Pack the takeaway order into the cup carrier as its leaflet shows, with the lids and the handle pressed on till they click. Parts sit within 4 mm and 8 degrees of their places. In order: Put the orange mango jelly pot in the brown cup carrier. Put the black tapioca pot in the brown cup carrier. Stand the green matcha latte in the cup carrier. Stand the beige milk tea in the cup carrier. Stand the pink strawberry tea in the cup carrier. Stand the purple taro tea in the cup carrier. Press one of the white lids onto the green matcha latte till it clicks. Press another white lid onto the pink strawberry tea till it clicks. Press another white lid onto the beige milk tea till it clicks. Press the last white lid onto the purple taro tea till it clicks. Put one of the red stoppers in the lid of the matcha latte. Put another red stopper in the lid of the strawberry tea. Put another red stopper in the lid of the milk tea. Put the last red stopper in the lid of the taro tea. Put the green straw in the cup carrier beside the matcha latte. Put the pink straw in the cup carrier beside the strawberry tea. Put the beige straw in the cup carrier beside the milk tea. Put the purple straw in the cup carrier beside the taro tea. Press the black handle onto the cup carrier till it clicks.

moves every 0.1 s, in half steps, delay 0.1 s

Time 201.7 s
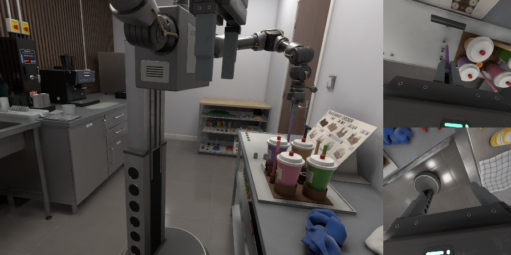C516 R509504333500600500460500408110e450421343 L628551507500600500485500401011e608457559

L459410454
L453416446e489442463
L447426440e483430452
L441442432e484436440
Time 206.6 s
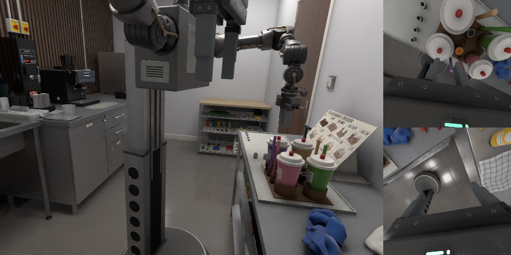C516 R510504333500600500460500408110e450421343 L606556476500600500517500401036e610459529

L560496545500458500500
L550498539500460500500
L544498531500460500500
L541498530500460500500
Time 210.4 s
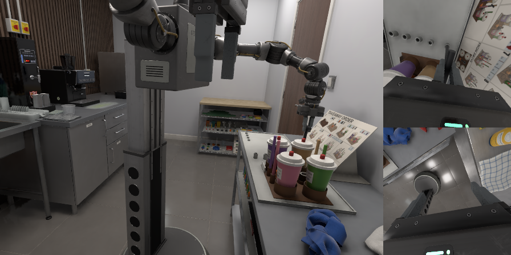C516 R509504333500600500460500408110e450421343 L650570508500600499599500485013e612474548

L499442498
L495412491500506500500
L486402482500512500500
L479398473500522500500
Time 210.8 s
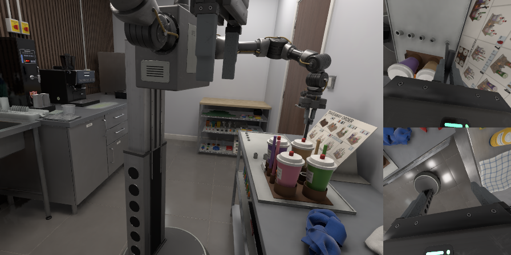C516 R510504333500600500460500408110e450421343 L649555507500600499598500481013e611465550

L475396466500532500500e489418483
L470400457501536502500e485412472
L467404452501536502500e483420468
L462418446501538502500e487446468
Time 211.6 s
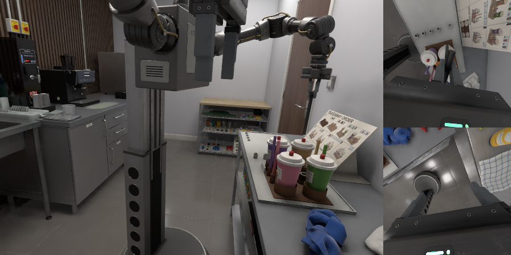C516 R509504333500600500460500408110e450421343 L637525489500600500578500437013e607443542

L475486461500538500500
L472490461500540500500
L471492459500538500500
L470496457500538500500
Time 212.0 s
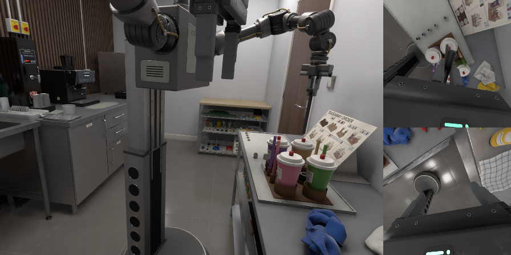C516 R510504333500600500460500408110e450421343 L632522482500600500558500418013e605440536

L470500457500538500500
L471504459500540500500
L475506461498540501500
L477510465498538501500
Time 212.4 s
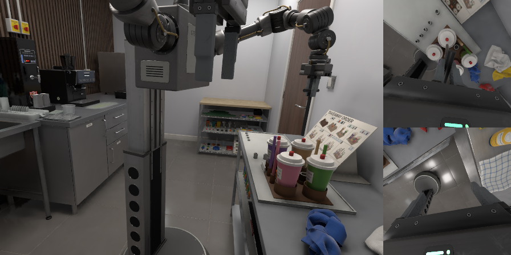C516 R509504333500600500460500408110e450421343 L626523473500600500533500406013e604438529

L478514467500538500500
L475522466500536500500
L473532462500534500500
L470556457499530498500e500524457
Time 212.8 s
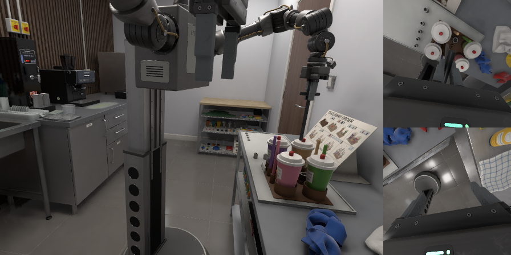C516 R509504333500600500460500408110e450421343 L621526466500600500507500400013e604439523

L470580457500524500500
L475596466500520500500
L482602475500518500500
L490592485497514499500
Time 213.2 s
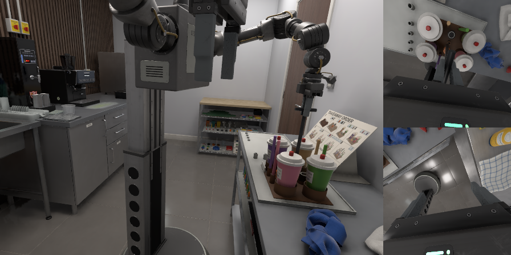C516 R509504332500600500460500408110e450421343 L615543457500600501490501401013e604447514

L494574492
L496552497
L497532499
L500516500
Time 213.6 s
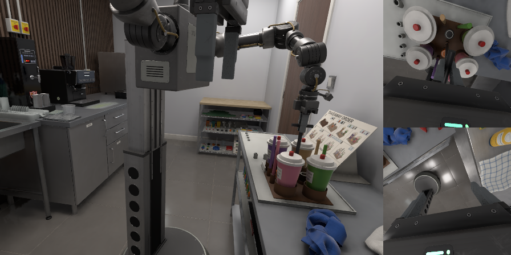C516 R510504333500600500460500408110e450421343 L614557456500600500485500401013e606458510

hold
hold
hold
L498508501
L498516501
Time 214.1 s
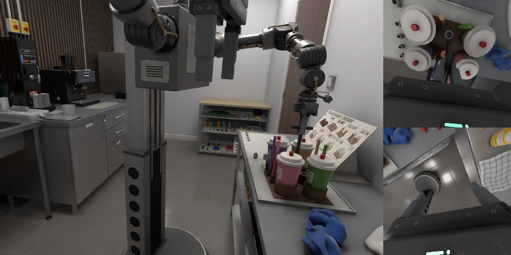C516 R510504333500600500460500408110e450421343 L614558456500600500485500401013e606460510

L498522501
L500524500500502500500
L500528500
L500530500
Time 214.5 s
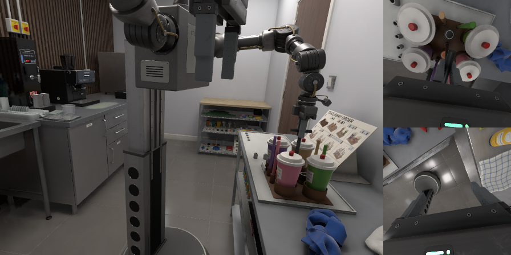C516 R509504333500600500460500408110e450421343 L614562456500600500485500401013e606463509

L500528500
L500526500e498512492
L500520500
L500514500
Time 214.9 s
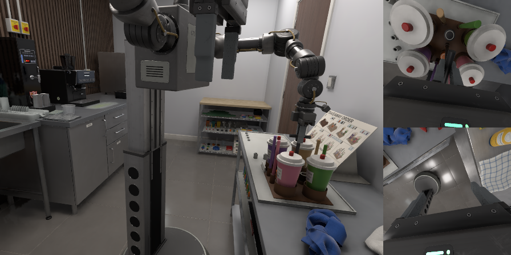C516 R510504333500600500460500408110e450421343 L614569456500600500485500401013e606467508

L500512500
L498514501
L498508501
L498504501
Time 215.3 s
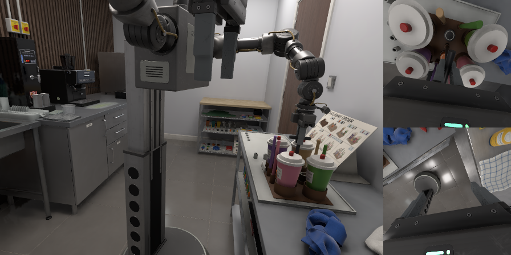C516 R509504333500600500460500408110e450421343 L614569456500600500485500401013e606467507

L498502501
hold
hold
L498502501500500500523
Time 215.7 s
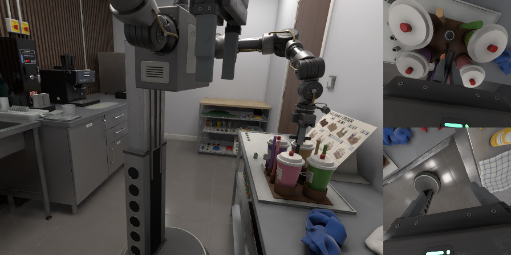C516 R510504333500600500460500408110e450422343 L614569456500600500485500401013e606467508

hold
hold
hold
hold
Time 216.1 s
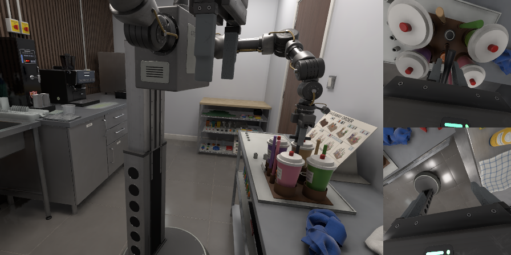C516 R509504333500600500460500408110e450422343 L614570456500600500485500401033e606467508

hold
L500494500
L500472500
L500444500
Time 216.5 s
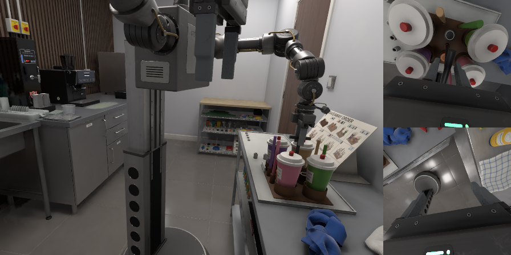C516 R510504333500600500460500408110e450422343 L614569456500600500485500401036e606467508

L494416501
L483404502
L463406506
L442420511502500499540
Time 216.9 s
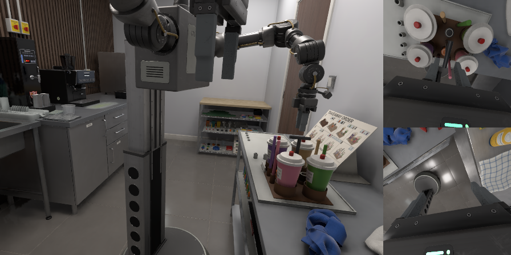C516 R510504333500600500460500408110e450422343 L612552456500600500485500401036e606456511

L436442512502500499540
L439462510501500502540e492466506
L455478508501500502537
L471488504
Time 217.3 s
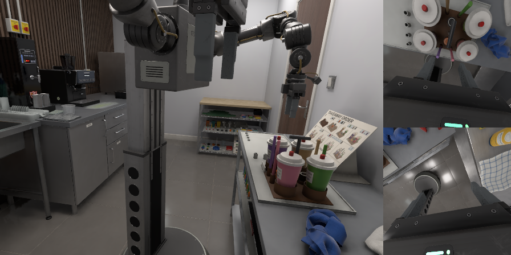C516 R509504333500600500460500408110e450421343 L599541458500600500485500401065e604447514

L486494503
L496498500
hold
hold
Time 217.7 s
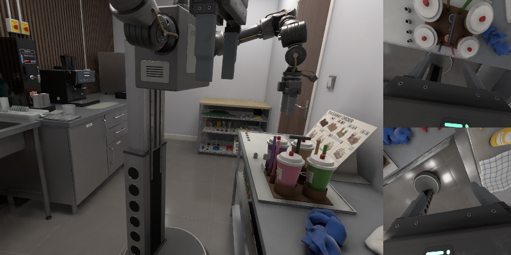C516 R510504333500600500460500408110e450421343 L597540458500600500485500401080e603445514

hold
hold
hold
hold
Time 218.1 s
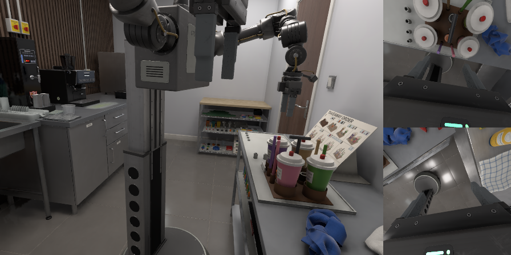C516 R509504333500600500460500408110e450421343 L597540458500600500485500401080e603445514

hold
hold
hold
hold
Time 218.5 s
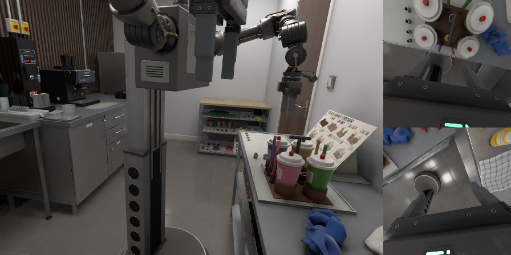C516 R509504333500600500460500408110e450421343 L597540458500600500485500401080e603445514

done
